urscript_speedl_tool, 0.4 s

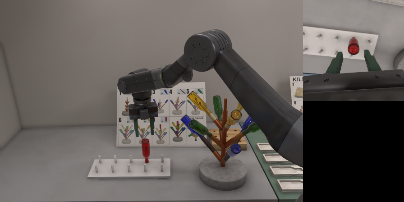R -57 559 1055, 0 100 -1, 99 0 15, 50. Base. Camera 712, -2 37 93, 100 5 0

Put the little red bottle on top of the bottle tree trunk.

speedl(in_tool([-0.001, 0.002, 0.049, 0.00, 0.00, 0.00]), a=5)
rq_move(139)
set_base([0.000, 0.000, 0.000])
